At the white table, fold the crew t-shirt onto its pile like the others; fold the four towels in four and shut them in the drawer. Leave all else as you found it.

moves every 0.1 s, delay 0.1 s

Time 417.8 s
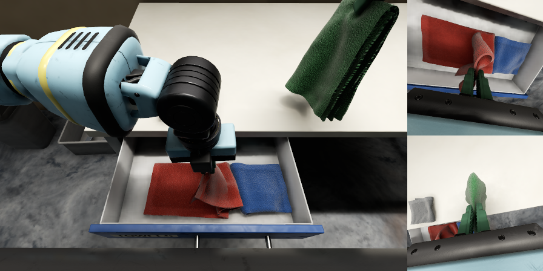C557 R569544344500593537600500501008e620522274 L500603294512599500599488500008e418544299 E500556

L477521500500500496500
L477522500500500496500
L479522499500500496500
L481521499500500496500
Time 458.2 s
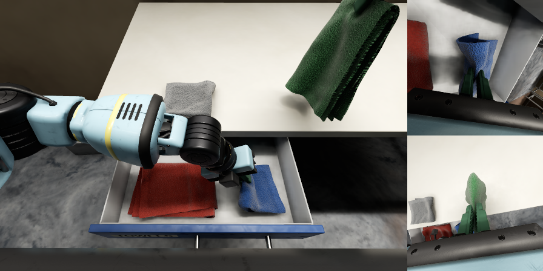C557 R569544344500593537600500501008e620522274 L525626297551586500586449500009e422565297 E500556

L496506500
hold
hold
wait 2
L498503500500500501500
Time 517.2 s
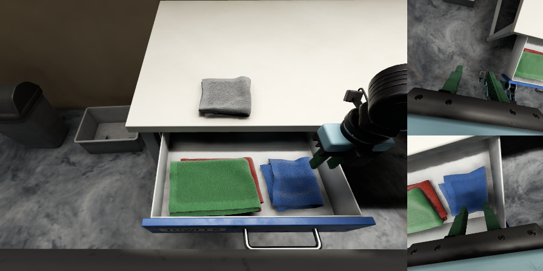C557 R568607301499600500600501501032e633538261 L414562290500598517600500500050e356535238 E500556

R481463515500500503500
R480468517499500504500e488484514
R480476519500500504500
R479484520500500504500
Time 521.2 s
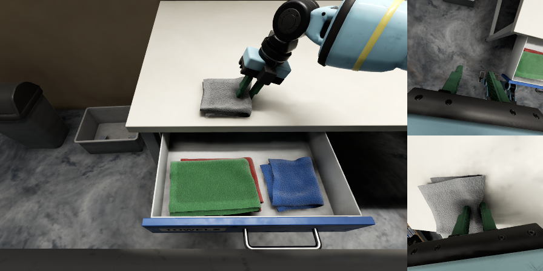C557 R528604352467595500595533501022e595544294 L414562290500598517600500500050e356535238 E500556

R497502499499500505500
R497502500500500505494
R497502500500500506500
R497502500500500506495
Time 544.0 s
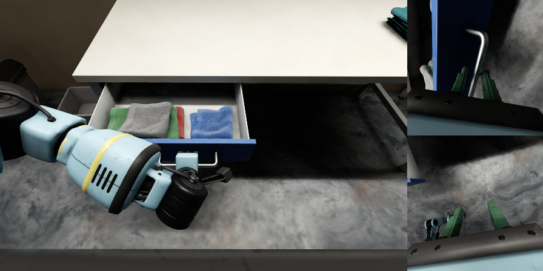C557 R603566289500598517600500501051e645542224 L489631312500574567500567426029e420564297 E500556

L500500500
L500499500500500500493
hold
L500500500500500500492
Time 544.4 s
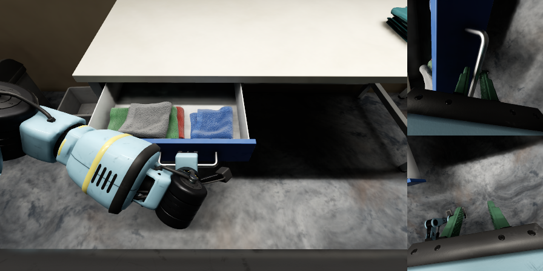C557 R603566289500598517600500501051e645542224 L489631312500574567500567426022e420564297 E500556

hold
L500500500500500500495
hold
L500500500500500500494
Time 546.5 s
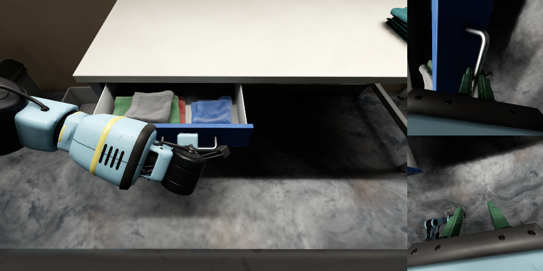C557 R603567290500598517600500501051e646542224 L489631326500575567501567425012e418561297 E500556

L501501525e503495502
L501501525
L501501525
L501501524
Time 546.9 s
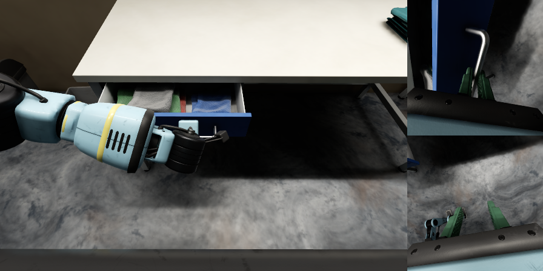C557 R603566289500598517600500501051e646542224 L489630336500575567501567425012e419559297 E500556

L501501525
L501501525
L501501525
L501501523e508497502
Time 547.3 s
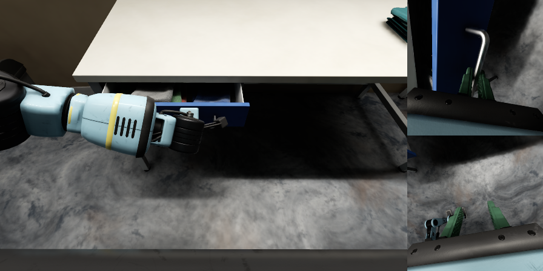C557 R603566289500598517600500501051e646542224 L489630347500575566501566425012e420559298 E500556

L501501522
L501501522
L501501521
L501501519
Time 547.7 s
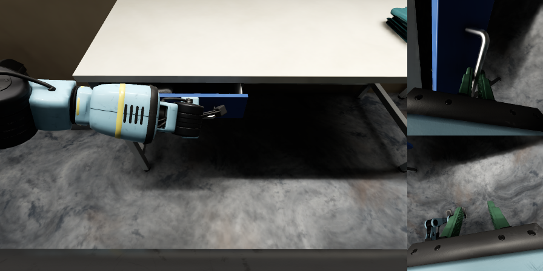C557 R603566290500598517600500501051e646542224 L489631357500575566501566425012e422558298 E500556

L501501517
L501501515
L501501513
L501501512
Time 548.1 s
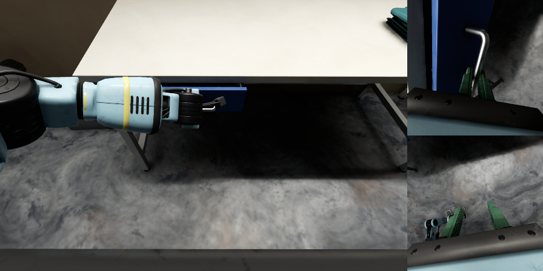C557 R603566290500598517600500501051e646542224 L489631364500575566501566425012e425559299 E500556

L501501510
L501501507
L501501504
hold
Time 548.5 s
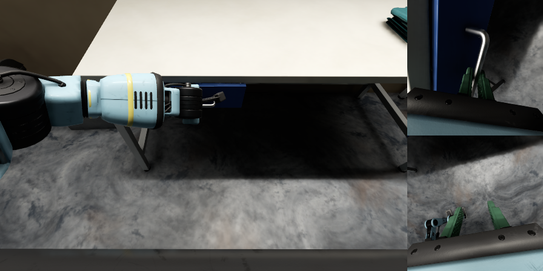C557 R603566289500598517600500501051e646542224 L489630368500575567501567425012e426559299 E500556

hold
hold
L501501500
L501501502
L501501503
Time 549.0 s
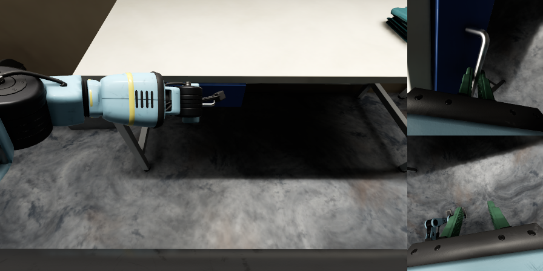C557 R603566289500598517600500501051e646542224 L489630369500575567501567425012e427560299 E500556

L501501503
L501501503
L501501503
L501501504
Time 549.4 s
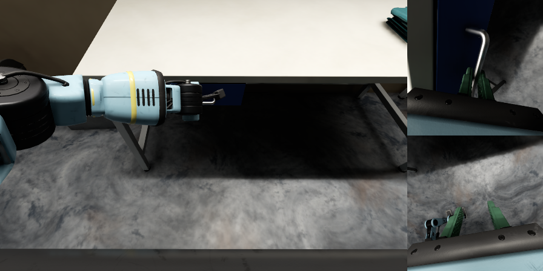C557 R603566290500598517600500501051e646542224 L489631371500575567501567425012e427560299 E500556

L501501505
hold
hold
L501501505500501501506
L501501504
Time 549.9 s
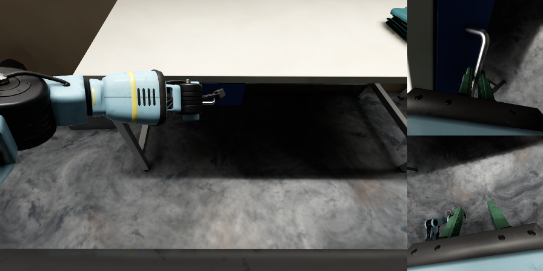C557 R603566290500598517600500501051e646542224 L489631371500575567501567425012e428560299 E500556

L501501504501501501510
L501501503501500500506
L500500499500500500505
L499498497e499495501
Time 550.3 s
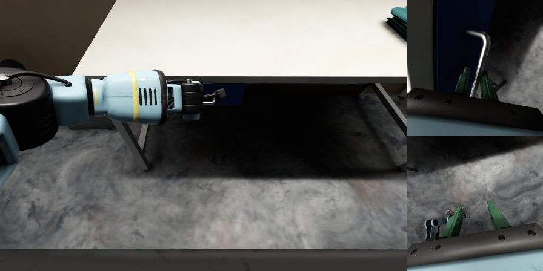C557 R603566289500598517600500501051e645542223 L489631371500574567500567426018e428560298 E500556

L499499497
L500498496
L500496495
L500492493
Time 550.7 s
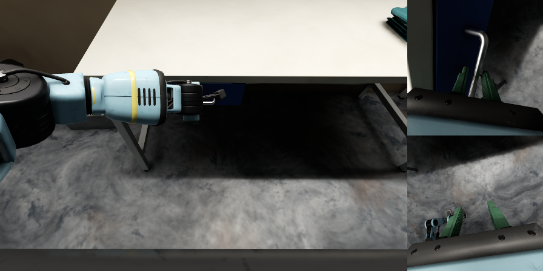C557 R603566289500598517600500501051e645542224 L489630370500574567500567426027e428559299 E500556

L500489491500500500503
L500487489
L500485488
L499484486
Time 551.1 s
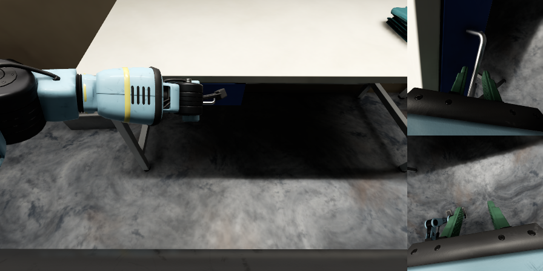C557 R603566289500598517600500501051e646542224 L489626366500574567500567426030e425556299 E500556

L499484485500500500504
L498484484499499500500
L497484482498499499505
L494483479498498498500e487486498
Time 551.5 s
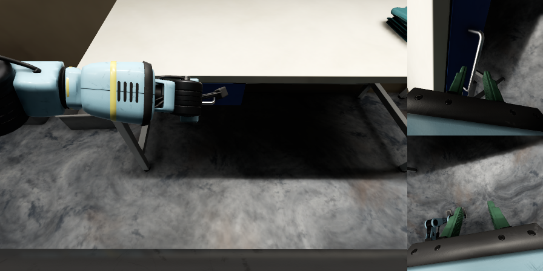C557 R603566289500598517600500501051e646542224 L489619360500575567500567425034e421552299 E500556

L491482476497497498505
L488481474495496497500
L486481474494495496505
L484481475494494496500
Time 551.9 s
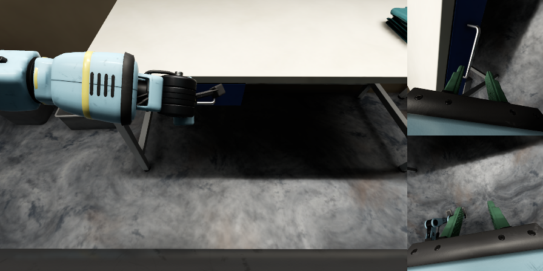C557 R603567290500598517600500501051e645542224 L485611350500578563506563423044e414546297 E500556

L483481475494493495504
L482481477494492495500e480487492
L481480478494491495504
L478480479493490494500
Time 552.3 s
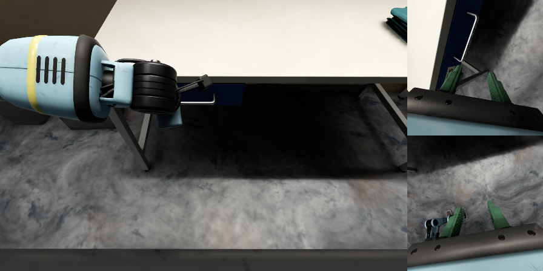C557 R603567289500598517600500501051e646542224 L478602339500583556518555419053e404541294 E500556

L474479479493488493504
L473479480493486492500
L472480480493485492503
L472481481493484492500
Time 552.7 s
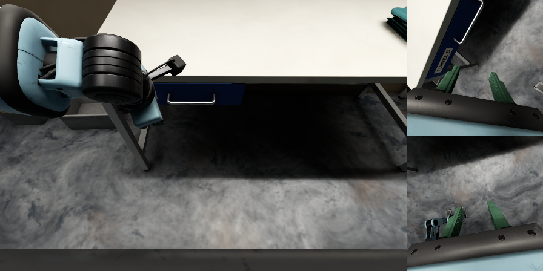C557 R603566289500598517600500501051e646542224 L468593329500588548538544419061e393538288 E500556

L472481483493484493504e475491481
L472482484493484494500e477492481
L472482484494484494504e478494479
L472483485494484494500e479494478
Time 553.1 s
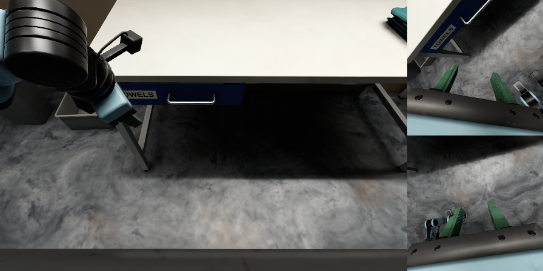C557 R603567290500598517600500501051e645542224 L455585321500592539561531427068e381535279 E500556

L473484485494484494504
L475485486494485495500
L476485488495486496504
L481489490496489497500
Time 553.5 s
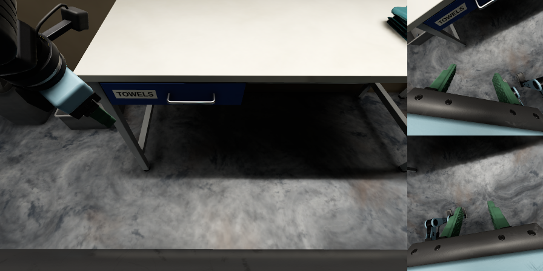C557 R603566289500598517600500501051e646542224 L444577314500595531579519442076e372532269 E500556

L486491492496492498500
L492495496498495499500
hold
hold
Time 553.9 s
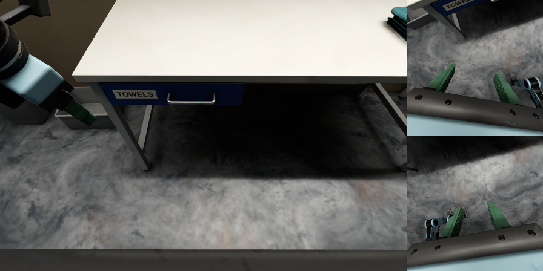C557 R603566289500598517600500501051e646542224 L437573311500597526587513452080e369532264 E500556

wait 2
E498499
E481487
E451465
E418440
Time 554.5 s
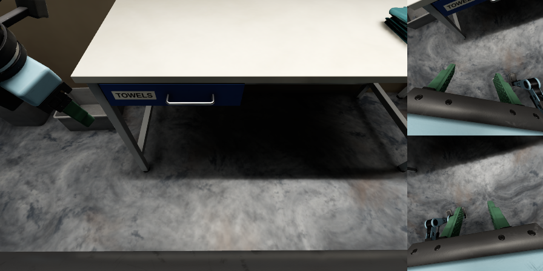C556 R602566291500598517600500502051e646542226 L436573310499596526587513453080e368532262 E499555

E393421
E386415
E398425
E429448
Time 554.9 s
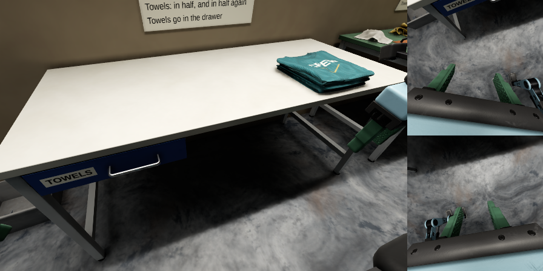C539 R571571325493598516591500541051e637547282 L411579277489596524599513491080e367537207 E476538

hold
hold
hold
hold
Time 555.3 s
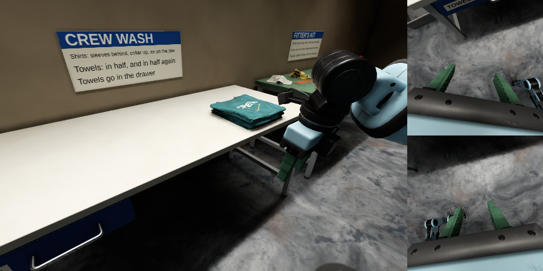C529 R547575339489598514579500562051e621551313 L403582255484596521598513515080e377541175 E462528

hold
hold
hold
hold
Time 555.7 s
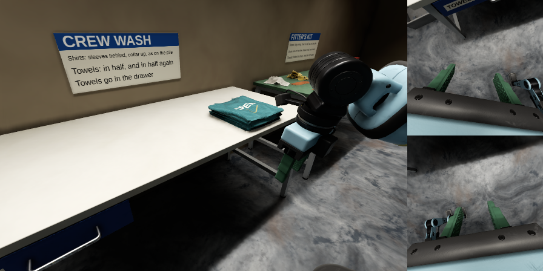C529 R546575339489598514578500562051e620551314 L402582254484596521598513515080e377541175 E462528

hold
hold
hold
hold
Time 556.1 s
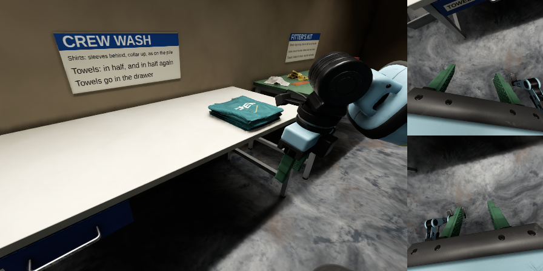C529 R546575339489598514578500562051e620551314 L402582254484596521598513515080e377541175 E462528

done
